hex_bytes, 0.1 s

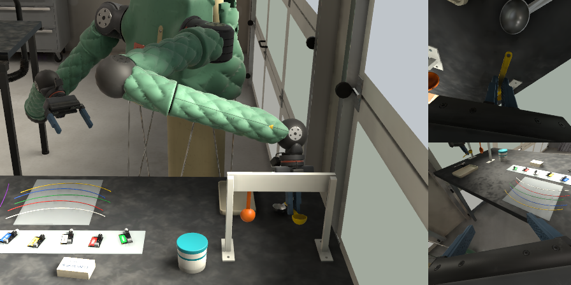R -455 784 1725, 55 52 -66, -71 -13 -69, 110. L 235 832 1306, 5 89 -46, 98 6 21, 9. Camera 900, 1 43 90, 100 -2 0

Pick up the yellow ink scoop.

7FF8007FF8008008000008777E975B8D47D384BFFF
